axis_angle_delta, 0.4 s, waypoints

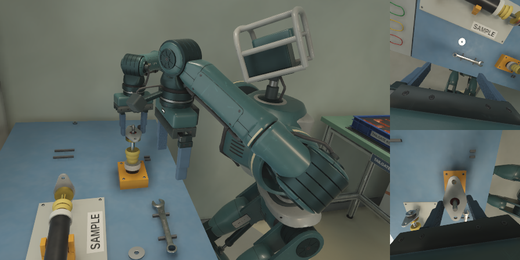R 447 -40 182, 0 0 -100, -93 -36 0, 54. L 359 307 285, 1 -1 -100, 26 -96 1, 110. Base. Camera 421 854 603, -17 -89 -41, -98 14 10

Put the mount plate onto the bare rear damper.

right position: 0.0 0.0 -0.2; gripper: 7.2
left position: 0.0 0.0 0.0
base: 0.0 0.0 0.0
